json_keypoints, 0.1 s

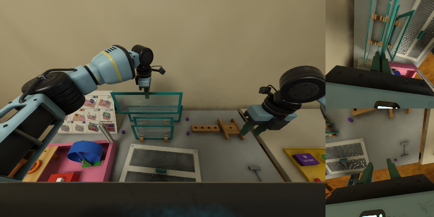R 335 -331 1083, 0 0 -100, 0 -100 0, 40. L 575 85 1065, -2 0 -100, -100 0 2, 4. Base. Head 0 45. Camera 108 0 1435, 71 0 -71, 0 -100 0
{"right": {"points": [334.1, -331.1, 1203.1, 334.6, -300.7, 1083.2, 334.7, -360.4, 1082.9]}, "left": {"points": [576.5, 84.8, 1184.9, 562.8, 84.9, 1065.1, 586.4, 84.9, 1064.7]}, "base": [0.0, 0.0, 0.000], "head": [0.001, 0.787]}

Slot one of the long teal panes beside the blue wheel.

{"right": {"points": [333.5, -330.8, 1203.3, 334.1, -300.4, 1083.4, 334.2, -360.1, 1083.2]}, "left": {"points": [563.7, 120.7, 1222.7, 551.4, 120.8, 1102.9, 571.4, 120.9, 1102.5]}, "base": [0.1, -0.2, 0.000], "head": [-0.001, 0.787]}
